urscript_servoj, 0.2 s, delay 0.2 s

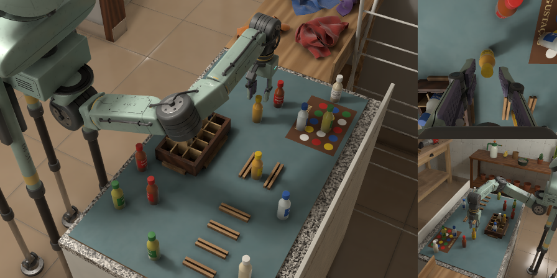R joints 5 108 -82 87 108 -99 -5, 633 357 127, 0 0 -100, 100 0 0, 36. Torso joints 614. Base. Camera 1096 -781 1273, -33 58 -74, 87 49 0
servoj([0.0822, 1.8799, -1.4236, 1.5201, 1.8773, -1.7233, -0.0844])
rq_move(179)
set_torso([0.614])
set_base([0.000, 0.000, 0.0000])

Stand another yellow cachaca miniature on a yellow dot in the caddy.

servoj([0.0869, 1.8718, -1.4460, 1.5375, 1.8717, -1.6970, -0.0803])
rq_move(255)
